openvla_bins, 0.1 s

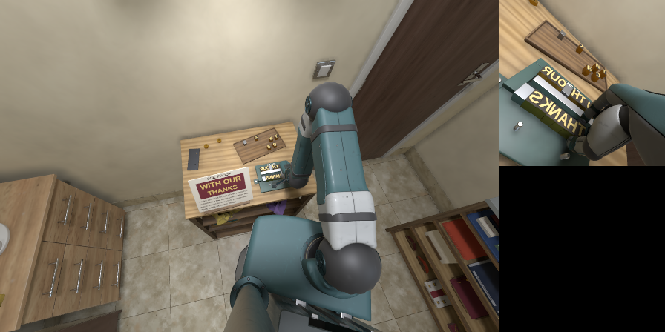R 167 47 1006, 4 46 89, -9 -88 46, 8, tips 15 31 124, 15 64 125, 7 44 63. Base. Head 14 63. Camera 950, 0 -45 -89

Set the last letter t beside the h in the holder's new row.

128 128 129 128 128 128 14 128 125 128 128 131 129 128 127 128 128 128 128 128 128
